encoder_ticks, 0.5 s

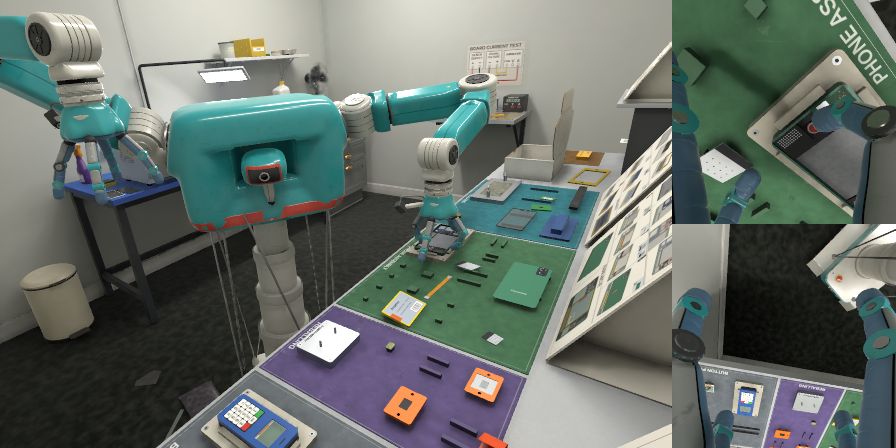R joints 145 80 -122 114 -52 83 137, 370 -296 289, 1 0 -100, 0 100 0, 126, tips 0 -73 123, 72 0 123, 0 72 123, -72 0 123. L joints 74 82 -83 125 -95 73 -86, 373 329 35, 3 2 -100, -83 -55 -3, 57, tips 0 35 117, 91 0 113, 0 -35 117, -93 0 111. Torso joints 422. Base. Camera 1071 -145 447, -88 29 -39, 34 94 -7
3694,2963,659,3349,1456,2995,3603,126,0,-73,123,72,0,123,0,72,123,-72,0,123,2891,2976,1108,3474,971,2873,1068,57,0,35,117,91,0,113,0,-35,117,-93,0,111,422,0,0,2048

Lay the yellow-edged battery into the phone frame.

3695,2962,658,3348,1457,2995,3602,126,0,-73,123,72,0,123,0,72,123,-72,0,123,2969,2772,1127,3254,1095,2934,1044,60,0,36,117,94,0,110,0,-37,117,-96,0,108,422,0,0,2048
